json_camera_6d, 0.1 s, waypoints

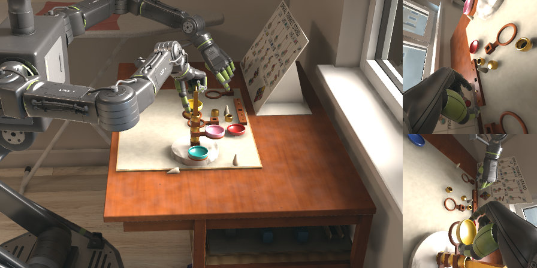R -28 -90 1818, 21 88 43, 33 -47 82, 34, tips 15 13 124, 15 80 126, 6 45 63, -10 42 56, -22 42 51. L 76 -168 2081, 39 70 60, -38 -47 80, 23, tips 15 -21 124, 15 -74 125, 6 -43 74, -10 -41 66, -22 -40 59. Base. Camera 982, 2 -86 -50
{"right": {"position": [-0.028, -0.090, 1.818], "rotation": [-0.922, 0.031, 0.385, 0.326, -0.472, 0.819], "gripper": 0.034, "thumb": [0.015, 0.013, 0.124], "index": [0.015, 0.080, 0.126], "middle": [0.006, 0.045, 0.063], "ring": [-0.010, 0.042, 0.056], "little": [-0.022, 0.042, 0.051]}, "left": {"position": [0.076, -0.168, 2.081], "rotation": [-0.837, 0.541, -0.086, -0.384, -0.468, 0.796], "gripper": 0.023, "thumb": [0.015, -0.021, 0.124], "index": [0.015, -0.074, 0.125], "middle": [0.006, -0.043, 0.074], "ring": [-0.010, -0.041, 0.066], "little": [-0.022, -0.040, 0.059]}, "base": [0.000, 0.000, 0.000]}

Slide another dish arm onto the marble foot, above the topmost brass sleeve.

{"right": {"position": [-0.028, -0.090, 1.817], "rotation": [-0.922, 0.032, 0.385, 0.324, -0.477, 0.817], "gripper": 0.019, "thumb": [0.015, 0.026, 0.123], "index": [0.015, 0.068, 0.124], "middle": [0.006, 0.045, 0.063], "ring": [-0.010, 0.041, 0.057], "little": [-0.022, 0.042, 0.050]}, "left": {"position": [0.090, -0.180, 2.134], "rotation": [-0.799, 0.591, 0.115, -0.243, -0.491, 0.837], "gripper": 0.022, "thumb": [0.015, -0.021, 0.124], "index": [0.015, -0.074, 0.125], "middle": [0.007, -0.043, 0.074], "ring": [-0.010, -0.041, 0.065], "little": [-0.021, -0.039, 0.059]}, "base": [0.000, 0.000, 0.000]}
